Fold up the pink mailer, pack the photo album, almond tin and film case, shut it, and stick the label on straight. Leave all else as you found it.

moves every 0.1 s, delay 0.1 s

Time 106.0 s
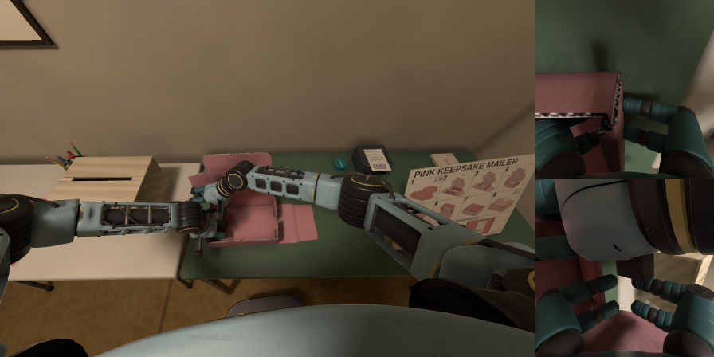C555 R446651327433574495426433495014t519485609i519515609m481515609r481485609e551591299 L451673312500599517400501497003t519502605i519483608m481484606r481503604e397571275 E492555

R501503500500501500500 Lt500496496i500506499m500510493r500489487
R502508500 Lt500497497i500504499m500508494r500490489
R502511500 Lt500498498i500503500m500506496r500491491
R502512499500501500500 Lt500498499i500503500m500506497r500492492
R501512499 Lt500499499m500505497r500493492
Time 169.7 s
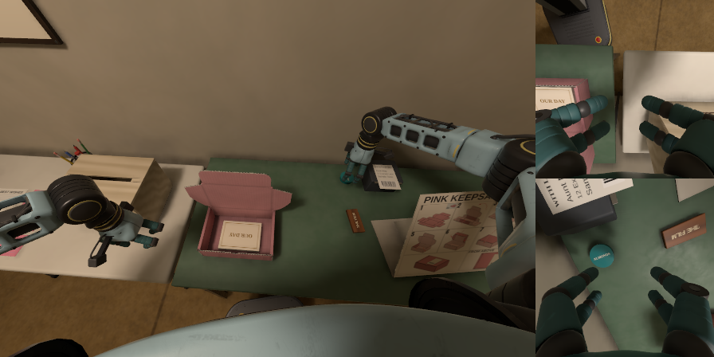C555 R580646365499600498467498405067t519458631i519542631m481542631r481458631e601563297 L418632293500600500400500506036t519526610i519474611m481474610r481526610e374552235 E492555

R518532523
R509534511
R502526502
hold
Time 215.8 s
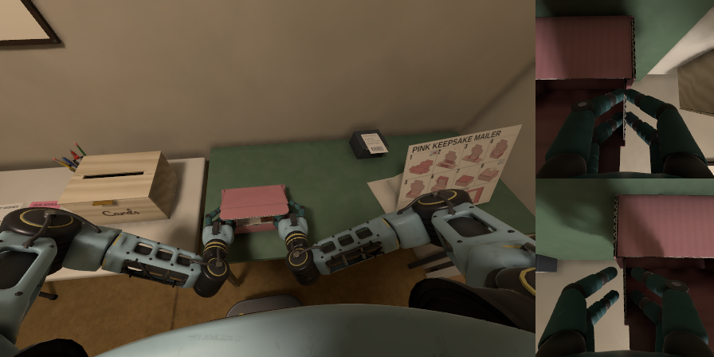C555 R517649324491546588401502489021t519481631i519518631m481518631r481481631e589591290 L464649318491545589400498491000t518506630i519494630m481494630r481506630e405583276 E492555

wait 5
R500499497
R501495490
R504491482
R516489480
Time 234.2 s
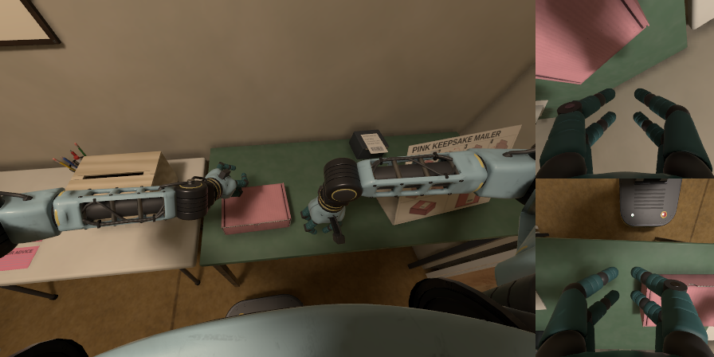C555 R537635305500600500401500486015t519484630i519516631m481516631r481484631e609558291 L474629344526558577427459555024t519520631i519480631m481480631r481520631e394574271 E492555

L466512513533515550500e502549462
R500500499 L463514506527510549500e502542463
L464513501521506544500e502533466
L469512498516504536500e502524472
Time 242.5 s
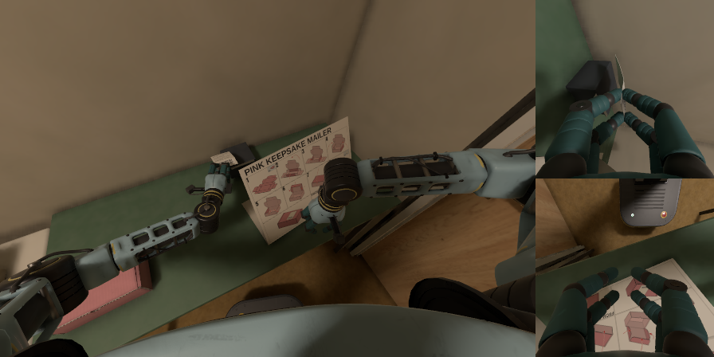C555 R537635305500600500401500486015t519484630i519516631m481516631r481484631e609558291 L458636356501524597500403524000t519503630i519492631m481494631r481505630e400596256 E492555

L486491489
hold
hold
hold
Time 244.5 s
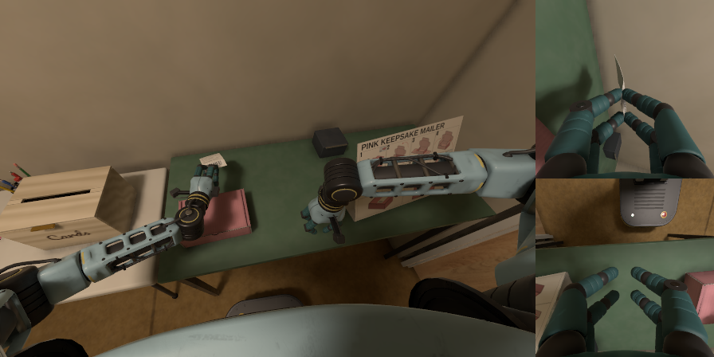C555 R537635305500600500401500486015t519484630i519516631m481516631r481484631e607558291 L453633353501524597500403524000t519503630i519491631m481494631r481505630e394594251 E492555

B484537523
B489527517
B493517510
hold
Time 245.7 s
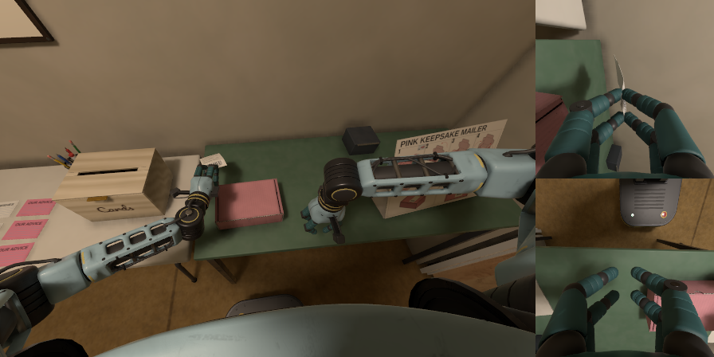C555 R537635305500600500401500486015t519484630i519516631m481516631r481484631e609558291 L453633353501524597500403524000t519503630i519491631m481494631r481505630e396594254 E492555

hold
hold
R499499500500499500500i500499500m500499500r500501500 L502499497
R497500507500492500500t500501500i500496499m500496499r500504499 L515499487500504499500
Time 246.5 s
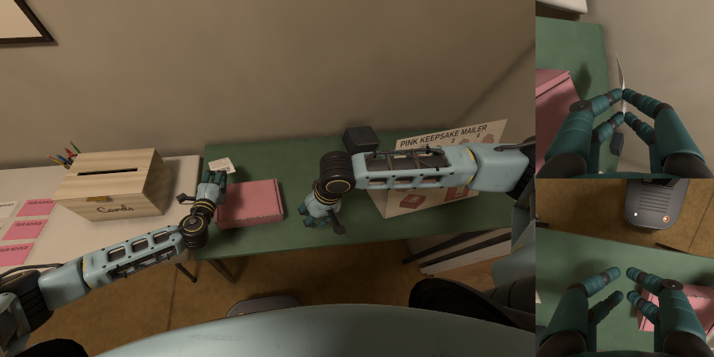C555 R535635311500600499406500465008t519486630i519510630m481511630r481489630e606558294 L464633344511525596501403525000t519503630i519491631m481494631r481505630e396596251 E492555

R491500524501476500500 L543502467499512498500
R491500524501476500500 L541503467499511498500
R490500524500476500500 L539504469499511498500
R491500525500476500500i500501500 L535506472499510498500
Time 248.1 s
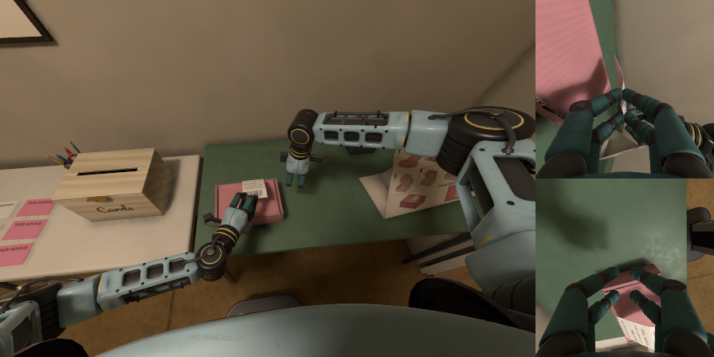C555 R522636346500600500492500400013t519485631i519515631m481515631r481485631e584558308 L487636327532527591502404527000t519503630i519491631m481494631r481505630e401601249 E492555

R491500523500477501500
R494499516501484500500
R497499508501491500500
hold
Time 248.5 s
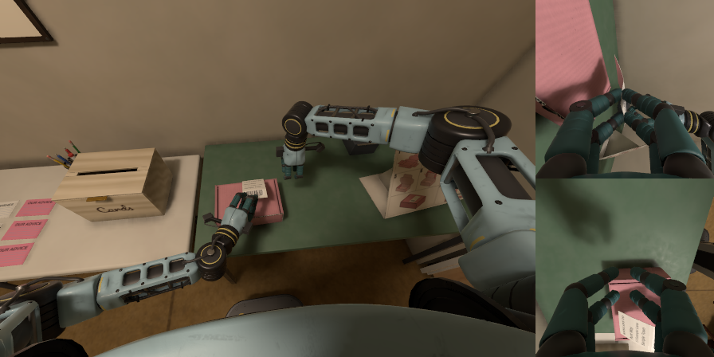C555 R520636352500600499513499401013t519485631i519515631m481515631r481485631e580559309 L487636326532527591502404527000t519503630i519491631m481494631r481505630e401601249 E492555

hold
hold
hold
R491504498 L500508499
R482509497 L501517499
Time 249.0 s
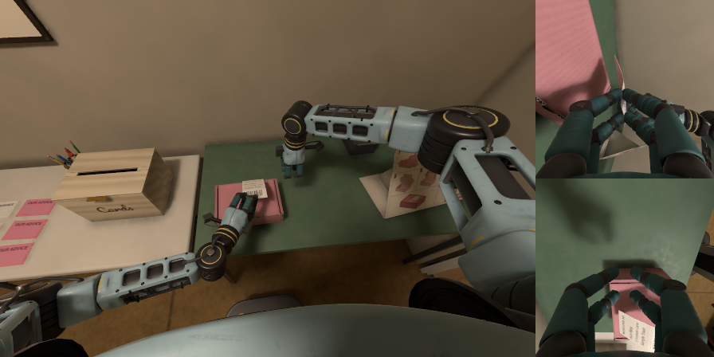C555 R520636352500600500514500401013t519485631i519515631m481515631r481485631e579559309 L487636327532527591502404527000t519503630i519491631m481494631r481505630e401601249 E492555

R475512496e477505505 L501522499499499500500
R473513496 L500521499497499500500
R473513496 L499517499494500501500
R474512496 L500514499491500501500
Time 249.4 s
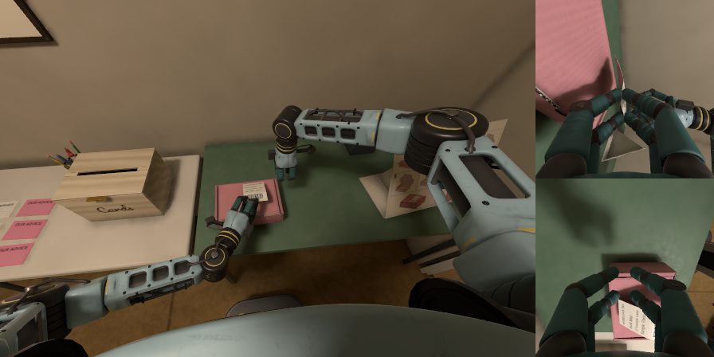C555 R512641351500600499514499401013t519485631i519515631m481515631r481485631e571561311 L487643327531528591502404529000t519503630i519491631m481494631r481505630e403603248 E492555

R482508497501499500500 L500511499490500501500
L500509499489500501500
L500506499488500501500
L501504499488500502500
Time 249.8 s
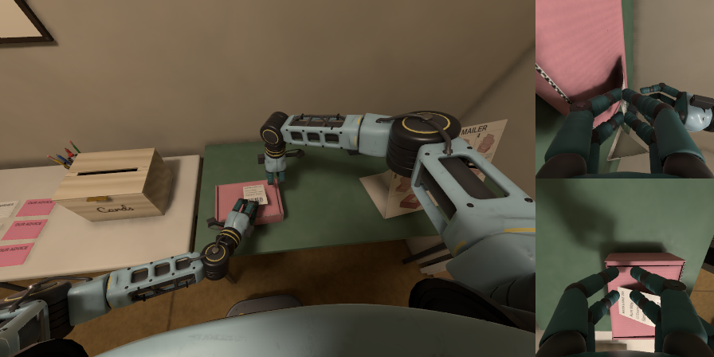C555 R506643351500600500515500401013t519485631i519515631m481515631r481485631e567563311 L487647326531539587503408540000t519503630i519491631m481494631r481505630e403602250 E492555

L501502499
L501501499
L500500499498500500500
hold
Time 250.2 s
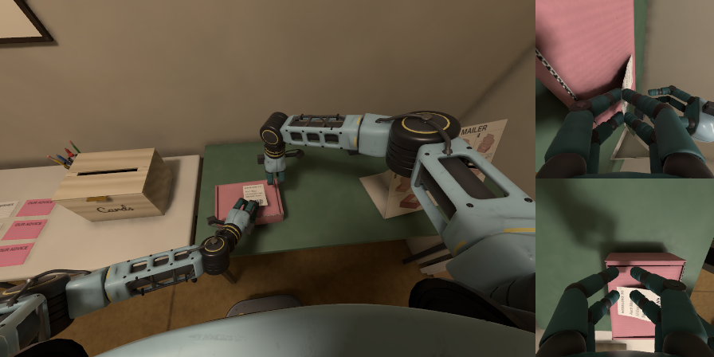C555 R506643351500600500515500401013t519485631i519515631m481515631r481485631e567563311 L487648326530547583504412548000t519503630i519491631m481494631r481505630e403601252 E492555

hold
L500500499
R493501497 Li500515494m500522487
R481503494
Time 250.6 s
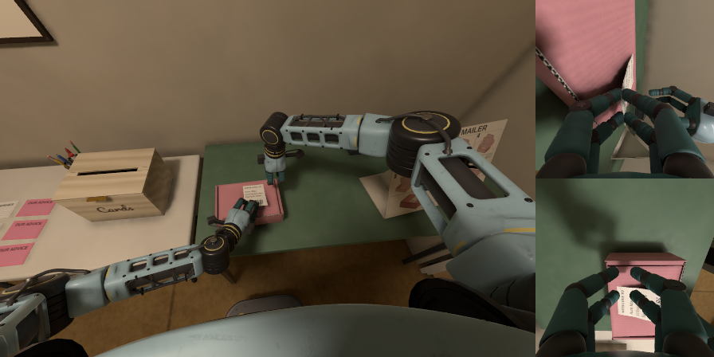C555 R506643351500600500515500401013t519485631i519515631m481515631r481485631e567563311 L487648326531547583504413549000t519503630i519491631m481494631r481505630e403601252 E492555

R469504491
R462504490
R462506489
R466510490
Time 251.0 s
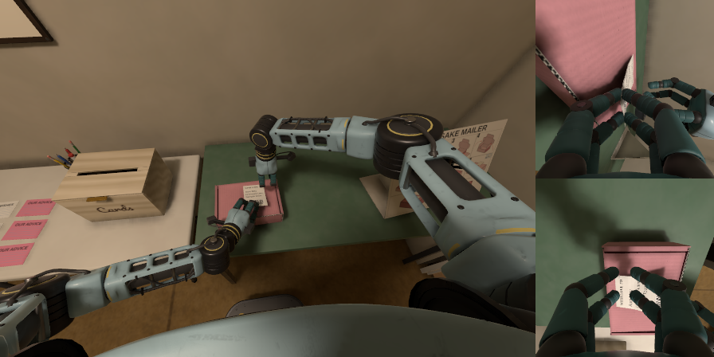C555 R496645348500600500515500401013t519485631i519515631m481515631r481485631e557565311 L487649326531547583504413549000t519502630i519491632m481494631r481505630e403601252 E492555

R475514492
R486519495
R495521498e488509495
R500521499
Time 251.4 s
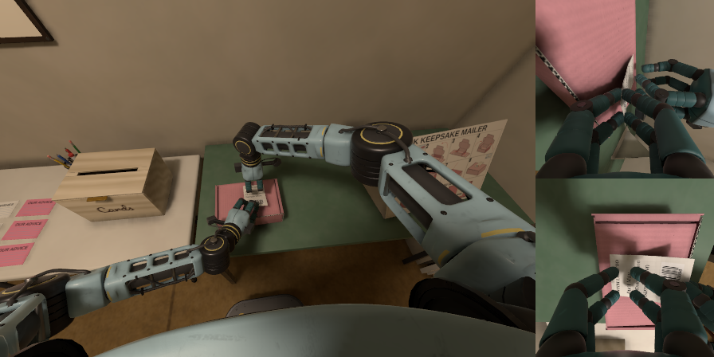C555 R488650346500600500515500401013t519485631i519515631m481515631r481485631e550569310 L487649326531547583504413549000t519502630i519491632m481494631r481505630e403601252 E492555

R501517499
hold
hold
R501505498t499499501
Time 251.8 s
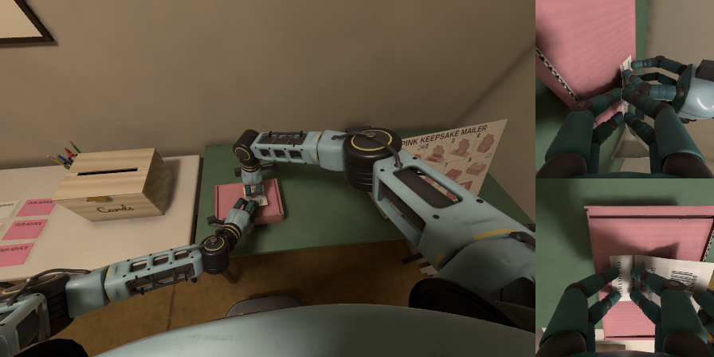C555 R488654347500600501515501401013t519486630i519515631m481515631r481486631e548570309 L487649327531547583504413549000t519502630i519491632m481494631r481505630e403601253 E492555

hold
Rt499498501r500498501
Lt500492496i500512495m500516491r500485492
Rr500497501 Lt500497499i500504499m500506498r500495498
Lt500501500i500499500m500499500r500501500
Rt499497501 Lt500503500i500497500m500497500r500503500
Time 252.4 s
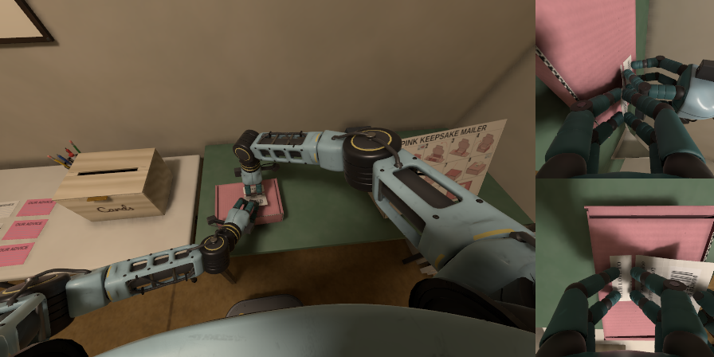C555 R488654347500600501515501401012t519486631i519515631m481515631r481486630e548570310 L487649327531547583504413549000t519503630i519490632m481493631r481505631e403601253 E492555

Rm500501500 Lt500505500i500495500m500495500r500505500
Rr500496502 L500499500t500512500i500491499m500490499r500511500
Lt500511501i500494499m500489499r500509500
Rt500497502 Li500497499m500491499
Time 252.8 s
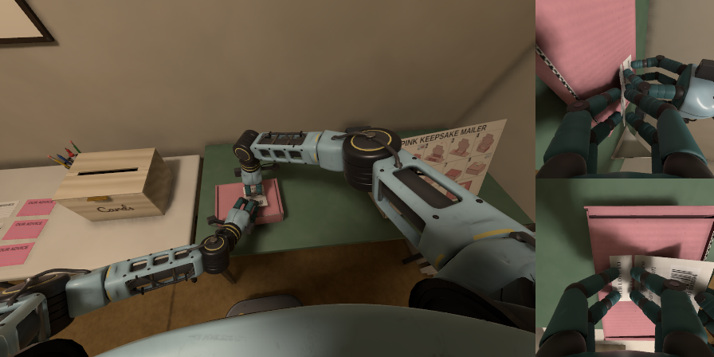C555 R488654347500600501515501401013t518486631i519515631m481515631r481486630e548570310 L487648327531547583504413549011t519511630i519484632m481486631r481512631e403601253 E492555

Rt500496502 Lm500494499r500503500
hold
Rr500495502 Lm500499499
Lm500501499
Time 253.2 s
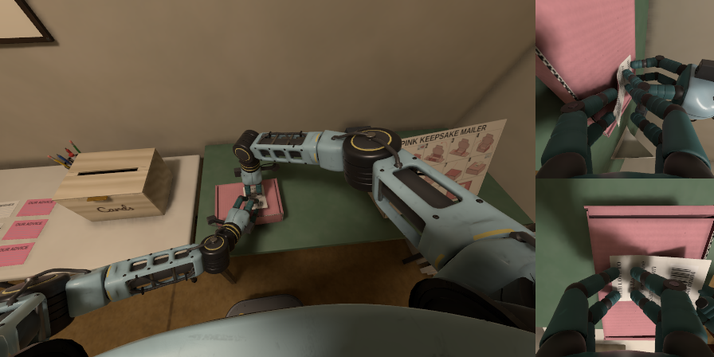C555 R488654347500600501515501401013t518486631i519515631m481515631r481486631e548570310 L487648327531547583504413548017t519516631i519483631m481478631r481516631e403601253 E492555

L500499499m500503500
Rt500495502 L500498499m500504500
Rr500495502 Lm500504500
Lm500504500
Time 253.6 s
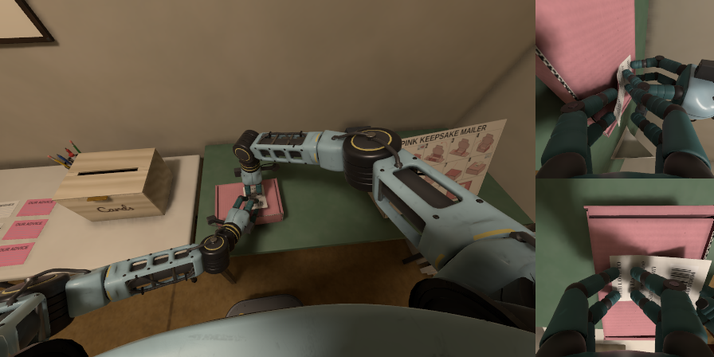C555 R488654347500600501515501401013t518486631i519515631m481515631r481486631e548570310 L487648327530547583504413548017t519516631i519483631m481480631r481516631e403601253 E492555

hold
Rt500495502r500494502 Lm500503500
hold
hold
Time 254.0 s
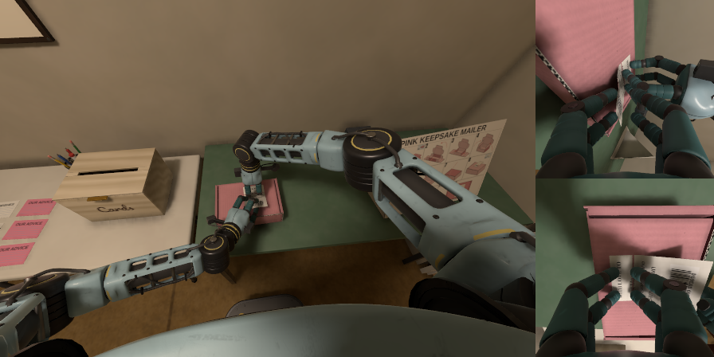C555 R488654347500600501515501401013t518486631i519515631m481515631r481486631e548570310 L487648327531547583504413548017t519516631i519483631m481483631r481516631e402601253 E492555

Rt500495502
hold
Rt500494502 L501500501
hold
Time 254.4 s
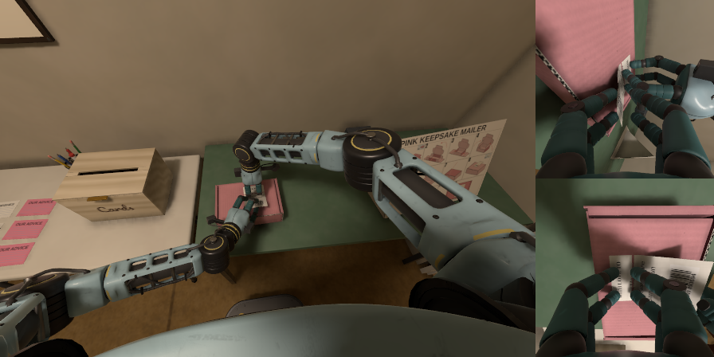C555 R488654347500600501515501401013t518485631i519515631m481515631r481485631e548570310 L487648327531547583504413548017t519516631i519483631m481484631r481516631e403601253 E492555

hold
Rr500494502
hold
hold
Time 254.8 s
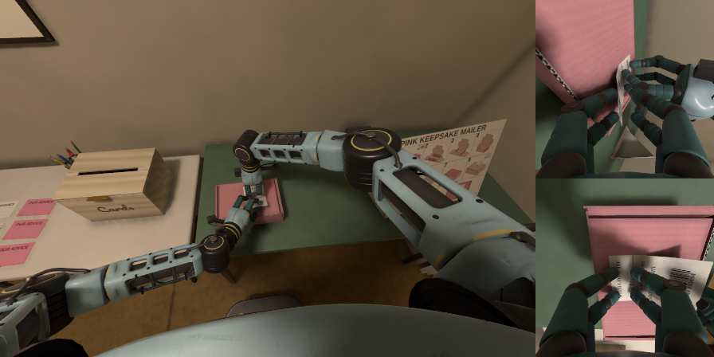C555 R488654347500600501515501401013t518485631i519515631m481515631r481485631e548570310 L487648327531547583504413548017t519516631i519483631m481484631r481516631e403601253 E492555

L501500500
L501499498m500499500
L500499496
L499500494
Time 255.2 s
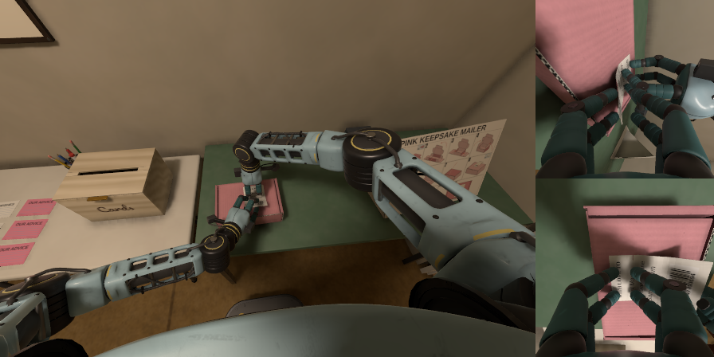C555 R488654347500600501515501401013t518485631i519515631m481515631r481485631e548570310 L487648327531547583504413548017t519516631i519483631m481484631r481516631e402601253 E492555

L499500492
L499500491
Rt500494501 L499499489
Rr500494502 L498499487
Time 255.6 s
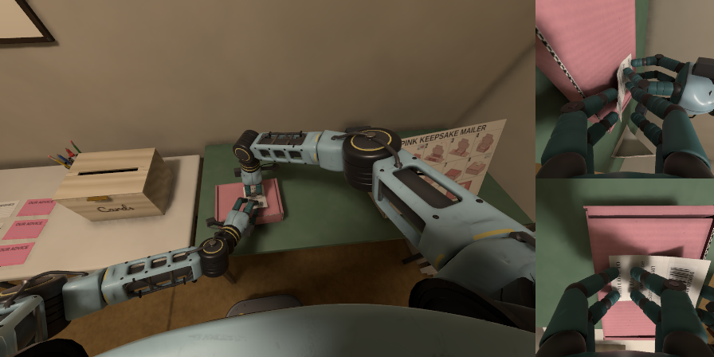C555 R488654347500600501515501401013t518485631i519515631m481515631r481485631e548570310 L487648324531547583504413548017t519516631i519483631m481484631r481516631e401601251 E492555

L498498484
L498498483
L499499487
hold
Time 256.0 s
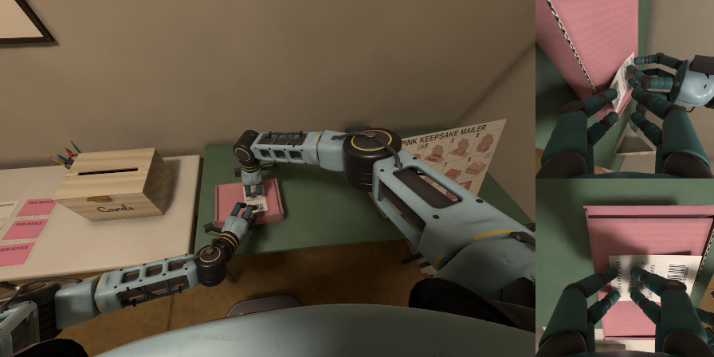C555 R488654347500600501515501401015t518484631i519515631m481515631r481485631e548570310 L486647319531547583504413549017t519516631i519483631m481484631r481517631e400600249 E492555

Rt500496502 L500500498
hold
hold
L490495491
R501504499 L478490483
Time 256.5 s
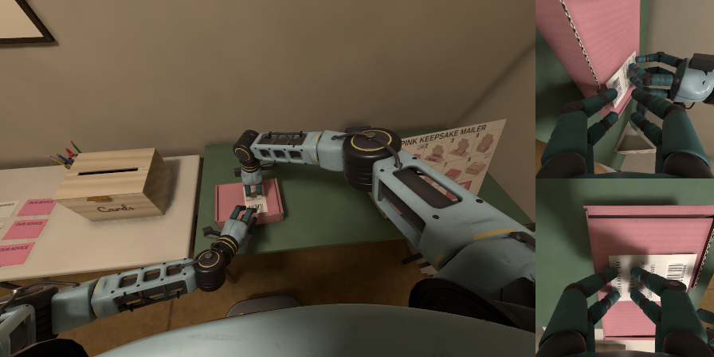C555 R488654347500600501515501401014t519484631i519515631m481515631r481485631e548570310 L486647318531547583504413548017t519516631i519483631m481484631r481517631e399600248 E492555

R501499499t500496502 L462486478e466472480
R501493498 L451484480
R502488491 L444483483
R504486483t500501500r500499500 L441483483
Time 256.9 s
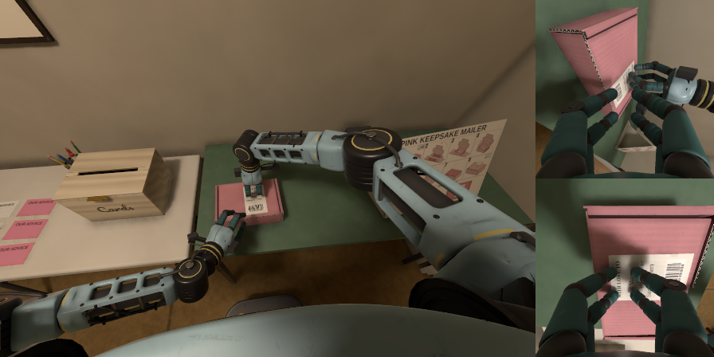C555 R488653346500600500515500401017t519481633i519515631m481516631r481481633e550569310 L473642311531548582504413549017t519516631i519483631m481484631r481517631e387589239 E492555

R505493474t500503499r500504499 L440482482
R506502473t500504498 L443483483
R504512480r500504499 L460488488
R502516490
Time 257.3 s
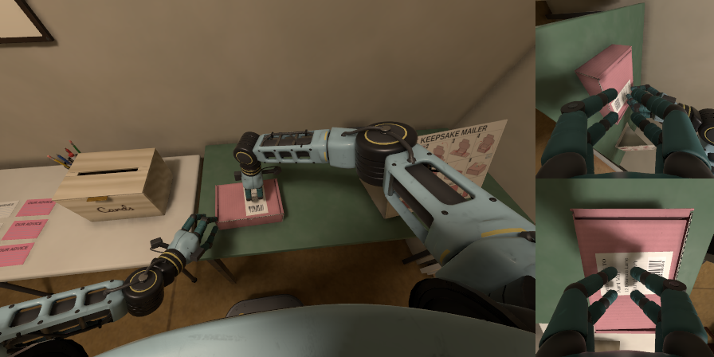C555 R489652339500600501515501401015t519484632i519515631m481516631r481483632e555568311 L453637305531548582504413549017t519516631i519483631m481484631r481517631e377571229 E492555

R502514497 L494498499
R502507499
R502498498
R502491497
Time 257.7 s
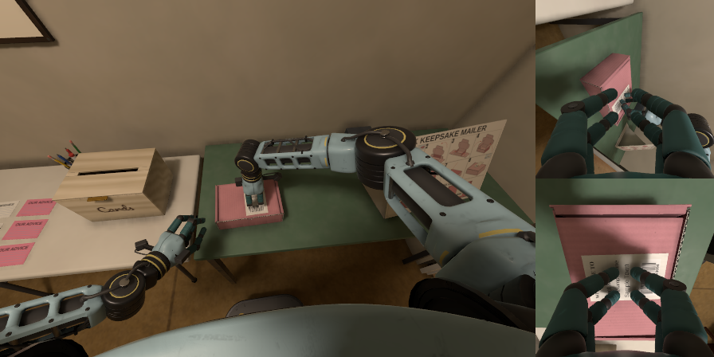C555 R489655338500600501515501401013t519485631i519515631m481516631r481485631e555570310 L450636304531547583504413549017t519516631i519483631m481484631r481517631e376569228 E492555

R503486491e507490503
R504485483e509488504
R505493476
R505502474
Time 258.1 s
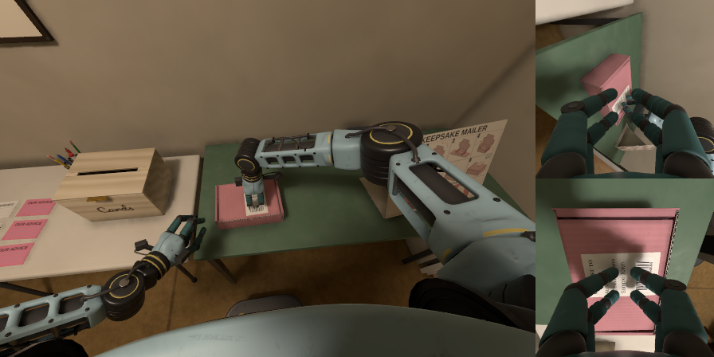C555 R490651334500600501515501401014t519485631i519515631m481516631r481484631e558566311 L450636304531547583504413549017t519516631i519483631m481484631r481517631e376569228 E492555

R504512481
R502518489
R501515496
R501507499
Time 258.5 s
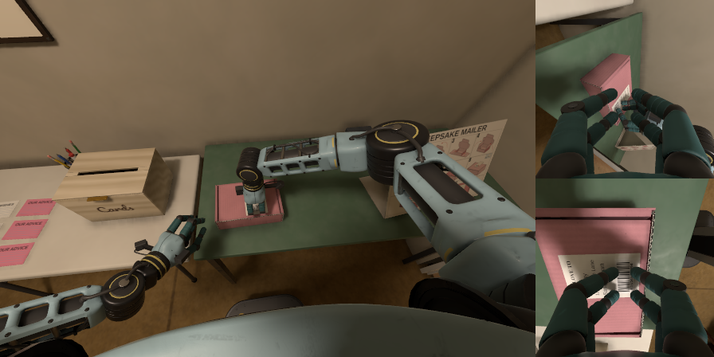C555 R491655329500600500515500401014t519485631i519515631m481516631r481485631e558568311 L450636304531547583504413549017t519516631i519483631m481484631r481517631e376569228 E492555

R501495498
R501484498
R501467499
R501456499
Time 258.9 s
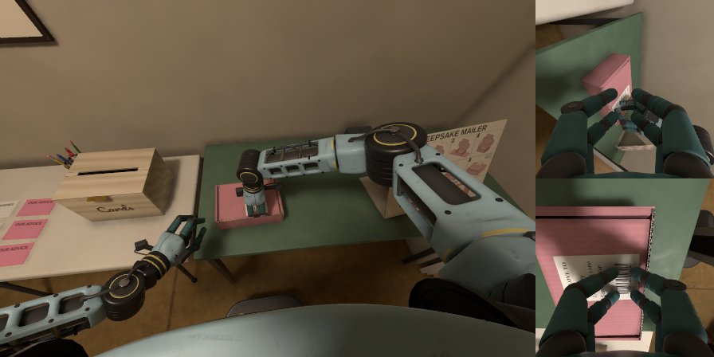C555 R491652328500600500515500401014t519485631i519515631m481516631r481485631e560566311 L450636304531547583504413549017t519516631i519483631m481484631r481517631e376569228 E492555

R501464498
hold
hold
hold
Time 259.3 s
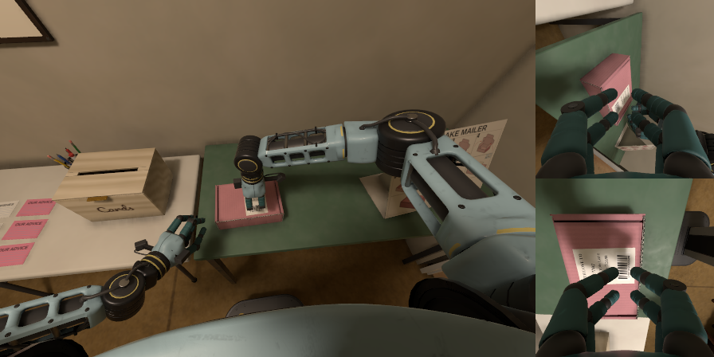C555 R491642328500600500515501401014t519485631i519515631m481516631r481485631e562562312 L450636304531547583504413548017t519516631i519483631m481484631r481517631e376569228 E492555

hold
R522493500t500488500i500512500m500512500r500488500e519491500
R542486500t500487500i500513500r500487500
R558480500m500511500
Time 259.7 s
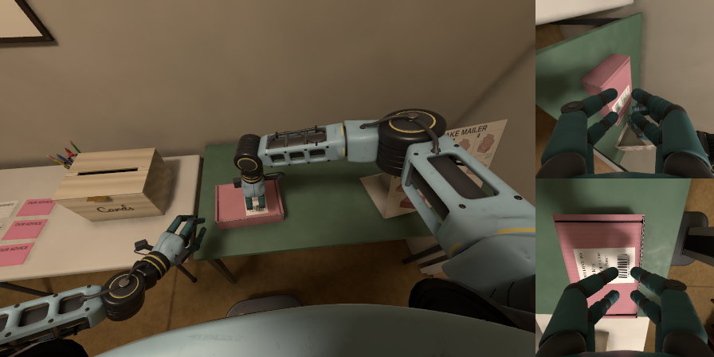C555 R494641328500600500515500401023t519480631i519519631m481520631r481480632e568560312 L450636304531547583504413549017t519516631i519483631m481484631r481517631e377569228 E492555

R563479500
R563479500
R562479500
R562479500e553483476
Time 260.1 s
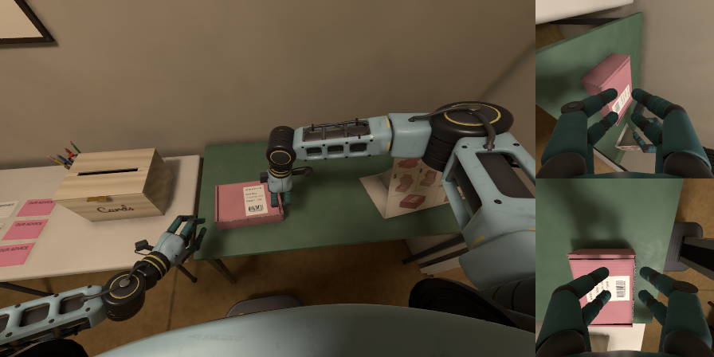C555 R511635329499600501515501401039t519472631i519528631m481528631r481472632e582557309 L450636304531547583504413549017t519516631i519483631m481484631r481517631e376569228 E492555

R559480500
R543486500
R523492499
hold
